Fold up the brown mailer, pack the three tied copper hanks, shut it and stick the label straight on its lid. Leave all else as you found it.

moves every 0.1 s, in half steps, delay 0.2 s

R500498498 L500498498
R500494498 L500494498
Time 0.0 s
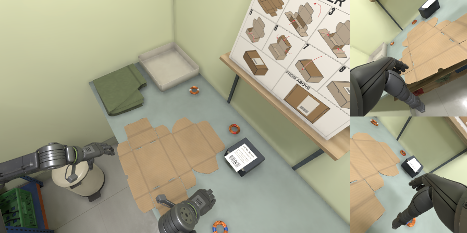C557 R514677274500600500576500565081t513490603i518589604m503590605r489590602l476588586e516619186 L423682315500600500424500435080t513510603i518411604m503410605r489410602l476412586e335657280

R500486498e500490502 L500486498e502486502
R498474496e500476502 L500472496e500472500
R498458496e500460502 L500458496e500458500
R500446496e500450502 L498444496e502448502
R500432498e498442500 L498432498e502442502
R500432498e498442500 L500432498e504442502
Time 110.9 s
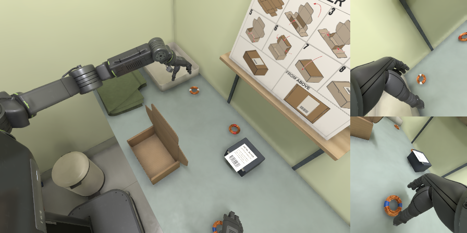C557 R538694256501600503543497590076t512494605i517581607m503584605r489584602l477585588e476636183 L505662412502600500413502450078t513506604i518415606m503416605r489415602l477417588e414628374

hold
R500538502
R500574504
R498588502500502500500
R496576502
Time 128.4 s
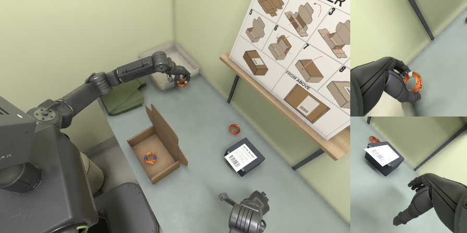C557 R566683273501600501585498553077t512494604i518584605m503584605r489585602l476584588e506646197 L500684418504600502411504454050t513492605i518429605m503429605r489435602l477433592e401658397

R641498457500542498500 L404494453498512502500
R632498458500540496500 L448496473
R593498470498528496500
R548500484
R515498493
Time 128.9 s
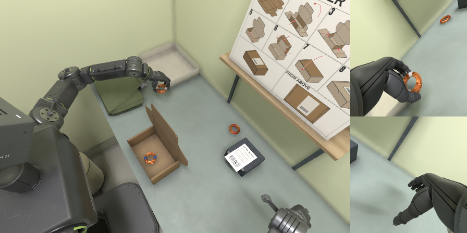C557 R595683263501600501596498527077t512494604i518584605m503584605r489585602l476584588e512645213 L479682409503600502408504462050t513492605i518429605m503429605r490435602l477433592e381654399

R500496498500502498500
R498496498
hold
hold
hold
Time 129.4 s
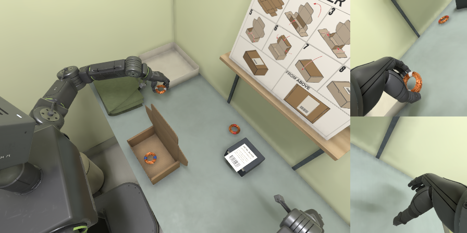C557 R599683262503600501597497522077t512494604i518584605m503584605r489585602l476584588e512645214 L478683409503600501408503462050t513492605i518429605m503429605r490435602l477433592e381654399

hold
R496498500 L498498500
R496498500
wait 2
B500500501
B499500507
B497499519
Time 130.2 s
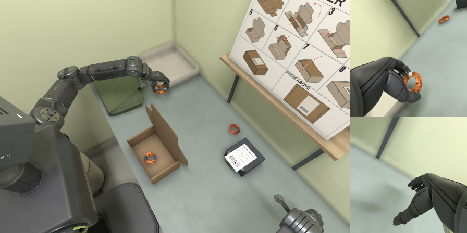C557 R599683262503600501597497522077t512494604i518584605m503584605r489585602l476584588e512645214 L478683409503600501408503462050t513492605i518429605m503429605r490435602l477433592e381654399

L496498500 B494497533
B492496546
B491496556
B490495564
B489495570
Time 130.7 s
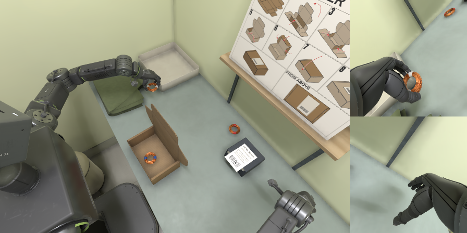C557 R597683283503600501594497533077t512494604i518584605m503584605r489585602l476584588e517645227 L460683415503600502413503452050t513492605i518429605m503429605r490435602l477433592e362653393

B489494574
B489494574
B489494571
B489495566
B491496558
